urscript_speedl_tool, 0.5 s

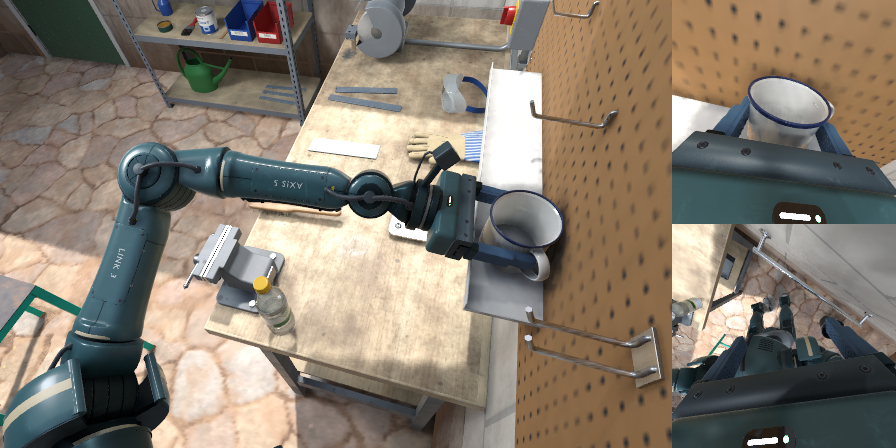R 26 334 -136, 0 100 0, 48 0 -88, 110. L 215 443 283, 96 16 -24, -24 -1 -97, 82. Camera 869, -6 82 57, 100 8 0

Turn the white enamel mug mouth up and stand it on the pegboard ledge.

speedl(in_tool([0.000, 0.000, 0.000, 0.00, 0.00, 0.00]), a=5) # right
rq_move(0) # right
speedl(in_tool([-0.002, 0.000, 0.000, 0.00, 0.01, 0.00]), a=5) # left
rq_move(31) # left
